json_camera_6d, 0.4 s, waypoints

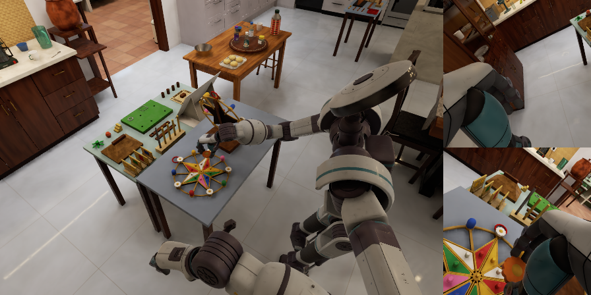R -87 32 1543, -4 67 74, -82 -45 36, 43, tips 21 26 153, 34 89 155, 9 90 154. L -115 337 729, -2 70 72, 95 23 -20, 50, tips 21 -23 153, 34 -93 155, 9 -93 155. Base. Camera 2085, -2 -70 -71
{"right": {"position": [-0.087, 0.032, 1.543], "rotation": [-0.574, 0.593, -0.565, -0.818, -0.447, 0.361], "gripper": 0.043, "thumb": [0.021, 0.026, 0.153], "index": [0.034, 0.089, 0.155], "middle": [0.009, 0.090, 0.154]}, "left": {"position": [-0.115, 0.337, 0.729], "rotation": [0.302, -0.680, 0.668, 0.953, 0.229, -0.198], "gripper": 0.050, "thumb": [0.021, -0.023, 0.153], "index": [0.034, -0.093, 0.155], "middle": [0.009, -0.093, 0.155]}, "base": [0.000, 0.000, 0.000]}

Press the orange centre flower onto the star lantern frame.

{"right": {"position": [-0.125, 0.103, 1.586], "rotation": [-0.607, 0.571, -0.553, -0.794, -0.455, 0.403], "gripper": 0.029, "thumb": [0.024, 0.054, 0.146], "index": [0.032, 0.075, 0.151], "middle": [0.008, 0.076, 0.150]}, "left": {"position": [-0.115, 0.337, 0.729], "rotation": [0.303, -0.681, 0.666, 0.953, 0.229, -0.198], "gripper": 0.051, "thumb": [0.021, -0.022, 0.153], "index": [0.034, -0.093, 0.155], "middle": [0.009, -0.093, 0.155]}, "base": [0.000, 0.000, 0.000]}
